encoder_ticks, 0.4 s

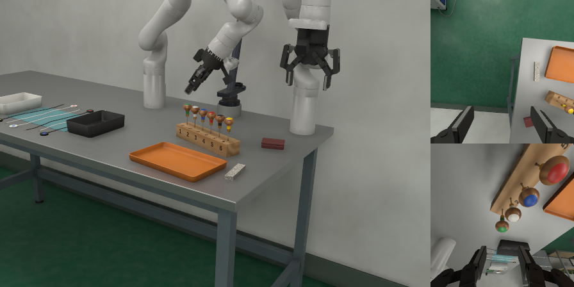R joints 72 46 18 71 9 90 40, 346 16 182, 7 -56 -83, 99 14 -1, 52. L joints 18 35 59 77 -30 84 -140, 543 457 283, 0 0 -100, 0 -100 0, 85. Camera 1684 750 512, -85 -41 -33, -44 90 4
2867,2576,2251,2861,2149,3077,2503,52,2251,2449,2723,2923,1708,3005,450,85

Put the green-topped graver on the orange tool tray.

2865,2591,2255,2845,2139,3088,2481,52,2250,2449,2722,2923,1707,3005,450,85
